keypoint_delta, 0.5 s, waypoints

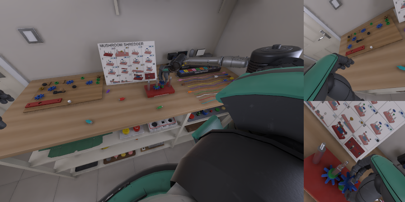R 90 446 610, -1 100 1, -48 -1 88, 31, tips 16 19 125, 24 66 125, 6 63 125, -10 41 62, -21 40 56. L -435 250 182, 0 100 0, 60 0 -80, 96, tips 15 12 123, 21 -106 124, 4 -106 125, -13 -107 122, -28 -104 102. Base. Head -37 46. Camera 529, 1 74 68, 100 -2 0

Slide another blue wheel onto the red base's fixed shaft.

R499523501494500512508500486t500505500i499498500m500500500r500500500l500500500 L500500500 B500500500 E500499
